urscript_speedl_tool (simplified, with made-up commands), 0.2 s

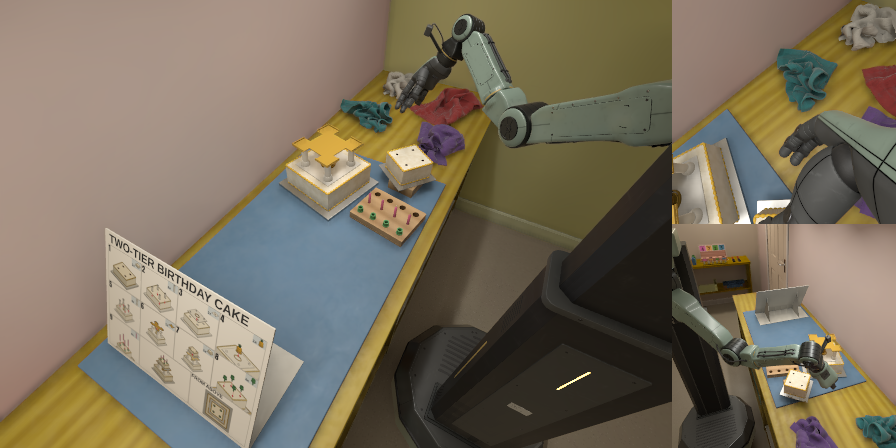R 229 547 1003, -53 67 -53, -8 58 81, 83, tips 20 5 149, 30 108 150, 8 108 150, -13 48 80. Base. Camera 790, 0 75 66, 100 1 0

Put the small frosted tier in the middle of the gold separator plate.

speedl(in_tool([-0.239, 0.013, 0.047, 0.35, 0.54, 0.77]), a=5)
rq_move(70)
set_thumb([0.000, 0.000, 0.000])
set_index([0.000, 0.000, 0.000])
set_middle([0.000, 0.000, 0.000])
set_ring([0.000, 0.000, 0.000])
set_base([0.000, 0.000, 0.00])
